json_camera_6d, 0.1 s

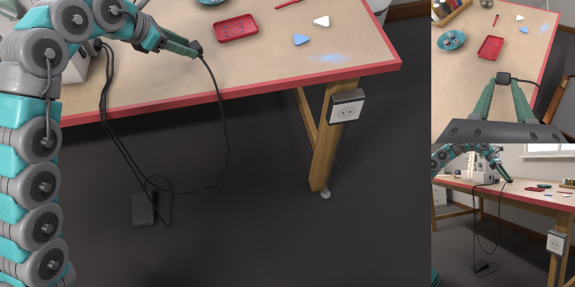R -64 -220 825, 63 6 78, 49 74 -46, 35. Camera 1379, -12 -55 -82
{"arm": {"position": [-0.064, -0.220, 0.825], "rotation": [0.602, -0.673, -0.431, 0.495, 0.737, -0.460], "gripper": 0.035}}

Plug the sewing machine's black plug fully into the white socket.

{"arm": {"position": [-0.066, -0.219, 0.813], "rotation": [0.603, -0.654, -0.457, 0.500, 0.756, -0.423], "gripper": 0.000}}
